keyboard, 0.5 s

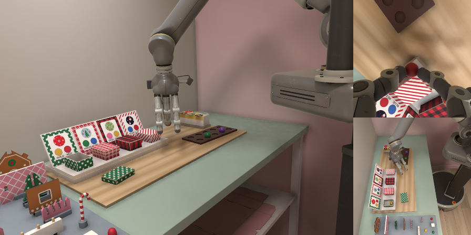R -49 255 1039, -1 99 16, 7 16 -99, 17, tips 0 -22 176, 30 108 169, 0 19 178, -30 108 169. Base. Camera 371, -1 24 97, 100 5 0

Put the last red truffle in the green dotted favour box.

> a90 r11 s73 i2 q14 x15
